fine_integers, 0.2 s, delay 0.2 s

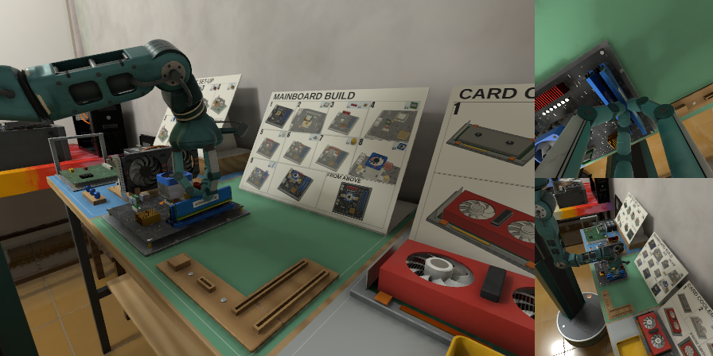R 305 202 873, 4 -6 -100, -18 -98 5, 1, tips 0 -6 151, 12 7 152, -6 3 150. Base. Camera 480 -314 1060, -8 95 -29, 100 8 -2
30465,20179,87260,30755,-2714,665,100,0,-596,15093,1192,688,15240,-578,334,15049,0,0,0

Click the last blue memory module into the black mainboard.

30262,20480,86972,30826,-2724,632,2661,0,1660,13576,-2051,-1179,12678,2165,-1233,12679,-3,-1,0
